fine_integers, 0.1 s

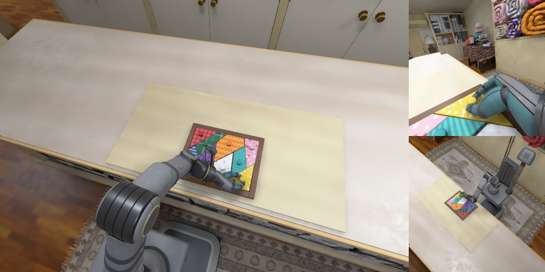R 426 -222 937, 52 -63 -58, -77 -64 0, 5, tips 13 27 104, 13 53 105, 6 38 53. Base. Camera 214 -198 1642, 44 20 -88, 29 -96 -7
42624,-22206,93666,22498,-10531,11647,545,1329,2708,10430,1324,5268,10537,574,3757,5255,0,0,0

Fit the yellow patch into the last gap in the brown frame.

42611,-22254,93361,22504,-10528,11642,0,1410,3802,10075,1473,4183,10131,574,3759,5246,4,-1,0
